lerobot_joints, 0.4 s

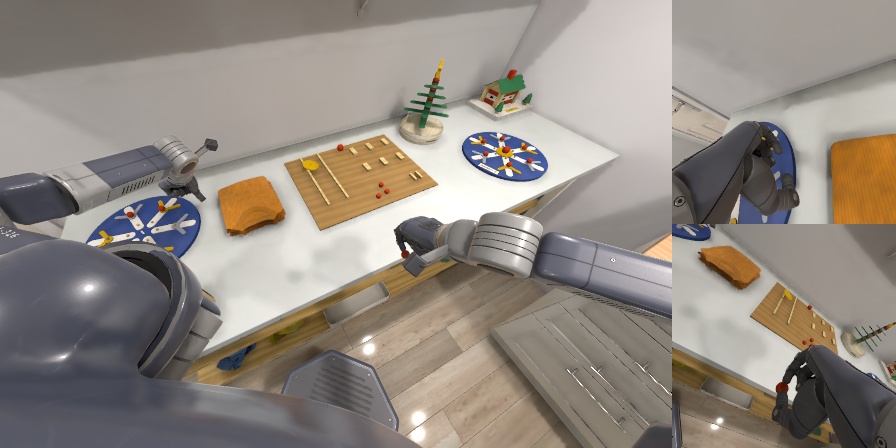R joints 41 93 -94 123 62 -59 52, 392 -38 133, 0 0 -100, 77 64 0, 5, tips 18 32 107, 18 60 108, 6 46 63, -10 43 56, -22 42 51. L joints 85 93 -109 84 56 -66 90, 414 613 70, 1 0 -100, -21 -98 -1, 18, tips 17 -24 106, 17 -70 108, 7 -44 74, -10 -40 66, -21 -39 60. Torso joints 581. Base. Head 20 53. Camera 103 27 584, 56 20 -80, 34 -94 0
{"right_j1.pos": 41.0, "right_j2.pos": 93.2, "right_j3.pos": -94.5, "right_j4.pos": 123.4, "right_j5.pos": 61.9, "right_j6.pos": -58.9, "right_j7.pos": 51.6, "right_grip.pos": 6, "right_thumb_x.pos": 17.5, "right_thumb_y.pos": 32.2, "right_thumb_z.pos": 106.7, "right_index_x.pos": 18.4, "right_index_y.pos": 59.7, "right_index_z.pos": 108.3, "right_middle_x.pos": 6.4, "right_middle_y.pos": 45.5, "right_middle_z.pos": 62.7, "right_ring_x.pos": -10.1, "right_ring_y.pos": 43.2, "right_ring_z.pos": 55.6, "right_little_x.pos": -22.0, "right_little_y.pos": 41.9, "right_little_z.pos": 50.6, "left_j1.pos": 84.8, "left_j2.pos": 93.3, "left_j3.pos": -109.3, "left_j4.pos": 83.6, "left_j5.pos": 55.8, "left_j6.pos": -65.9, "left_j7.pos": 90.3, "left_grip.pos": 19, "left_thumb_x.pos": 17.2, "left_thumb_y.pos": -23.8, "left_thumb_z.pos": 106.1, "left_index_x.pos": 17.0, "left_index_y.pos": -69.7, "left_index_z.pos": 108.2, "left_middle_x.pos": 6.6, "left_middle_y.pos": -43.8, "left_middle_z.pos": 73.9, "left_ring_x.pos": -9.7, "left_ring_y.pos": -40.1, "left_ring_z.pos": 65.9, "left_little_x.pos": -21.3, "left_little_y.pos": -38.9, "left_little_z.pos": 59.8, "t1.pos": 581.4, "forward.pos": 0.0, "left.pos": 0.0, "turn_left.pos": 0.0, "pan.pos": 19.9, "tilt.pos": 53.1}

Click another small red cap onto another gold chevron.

{"right_j1.pos": 40.9, "right_j2.pos": 92.9, "right_j3.pos": -94.8, "right_j4.pos": 123.4, "right_j5.pos": 61.5, "right_j6.pos": -58.8, "right_j7.pos": 51.8, "right_grip.pos": 0, "right_thumb_x.pos": 17.1, "right_thumb_y.pos": 35.2, "right_thumb_z.pos": 104.6, "right_index_x.pos": 19.5, "right_index_y.pos": 53.6, "right_index_z.pos": 104.7, "right_middle_x.pos": 6.4, "right_middle_y.pos": 45.1, "right_middle_z.pos": 63.1, "right_ring_x.pos": -10.2, "right_ring_y.pos": 43.5, "right_ring_z.pos": 55.5, "right_little_x.pos": -21.4, "right_little_y.pos": 41.4, "right_little_z.pos": 50.9, "left_j1.pos": 76.3, "left_j2.pos": 93.1, "left_j3.pos": -108.7, "left_j4.pos": 90.4, "left_j5.pos": 54.0, "left_j6.pos": -72.6, "left_j7.pos": 98.2, "left_grip.pos": 19, "left_thumb_x.pos": 16.9, "left_thumb_y.pos": -23.1, "left_thumb_z.pos": 106.8, "left_index_x.pos": 17.0, "left_index_y.pos": -70.5, "left_index_z.pos": 108.2, "left_middle_x.pos": 6.6, "left_middle_y.pos": -43.8, "left_middle_z.pos": 74.1, "left_ring_x.pos": -9.8, "left_ring_y.pos": -39.8, "left_ring_z.pos": 65.9, "left_little_x.pos": -21.1, "left_little_y.pos": -38.9, "left_little_z.pos": 59.8, "t1.pos": 582.8, "forward.pos": 0.0, "left.pos": 0.0, "turn_left.pos": 0.0, "pan.pos": 19.8, "tilt.pos": 53.1}
